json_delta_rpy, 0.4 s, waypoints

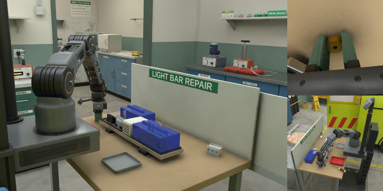R 424 405 17, -1 0 -100, 46 89 0, 23. Base. Camera -241 -951 513, 57 79 -23, 81 -58 2

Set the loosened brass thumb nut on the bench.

{"arm": {"position": {"x": 0.5, "y": 0.8, "z": -3.2}, "rotation": {"roll": 0.1, "pitch": -0.1, "yaw": 0.0}, "grip": 0.20}, "base": {"forward": 0.2, "left": 0.0, "turn_left": 0.0}}
